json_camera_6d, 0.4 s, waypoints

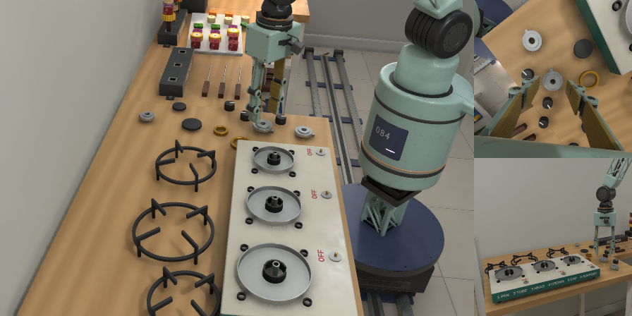R 74 -133 1344, -7 81 58, -69 38 -61, 66. Base. Camera 743, 7 -81 -59
{"arm": {"position": [0.074, -0.133, 1.344], "rotation": [0.718, 0.444, -0.535, -0.692, 0.381, -0.613], "gripper": 0.066}, "base": [0.000, 0.000, 0.000]}

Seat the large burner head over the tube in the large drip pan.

{"arm": {"position": [0.073, -0.109, 1.361], "rotation": [0.712, 0.452, -0.538, -0.699, 0.380, -0.606], "gripper": 0.066}, "base": [0.000, 0.000, 0.000]}
